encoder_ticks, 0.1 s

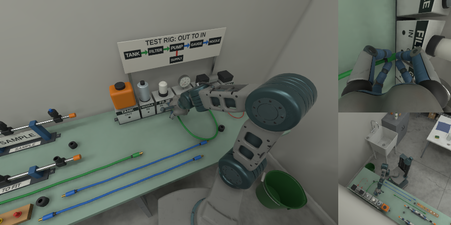R joints 35 -70 -2 133 10 13 56, 572 89 69, 58 18 -80, 75 -50 43, 21, tips 0 -24 156, 16 0 154, 0 16 154, -23 0 156. Torso joints 503. Base. Head -4 47. Camera 19 158 635, 68 -5 -73, -7 -100 0
2450,1256,2024,3563,2166,2195,2686,21,0,-24,156,16,0,154,0,16,154,-23,0,156,503,0,0,2048,2005,2584

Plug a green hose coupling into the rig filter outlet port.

2437,1266,2052,3555,2179,2173,2701,17,0,-20,155,17,0,154,0,16,154,-16,-1,154,503,0,0,2048,2004,2583
